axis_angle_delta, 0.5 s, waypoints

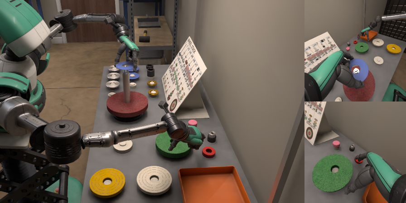R 671 -286 862, -7 34 -94, 98 20 0, 96, tips 15 -12 123, 24 105 124, 6 106 125, -10 40 66, -21 39 60. L 502 83 1036, -33 -36 -87, -79 61 4, 55, tips 15 0 125, 14 -96 126, 6 -45 63, -10 -43 56, -22 -42 51. Base. Camera 371 -1066 1574, 18 83 -53, 98 -21 0

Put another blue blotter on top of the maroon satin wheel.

right position: 0.0 0.0 0.0; thumb: 0.1 0.0 0.0; index: 0.0 0.0 0.0; middle: 0.0 0.0 0.0; ring: 0.0 0.0 0.0; little: 0.0 0.0 0.0
left position: -0.1 0.2 -3.0; gripper: 4.0; thumb: 0.1 -3.0 0.0; index: 0.2 2.7 0.1; middle: 0.0 0.0 0.0; ring: 0.0 0.1 0.0; little: 0.0 0.0 0.0
base: 0.0 0.0 0.0
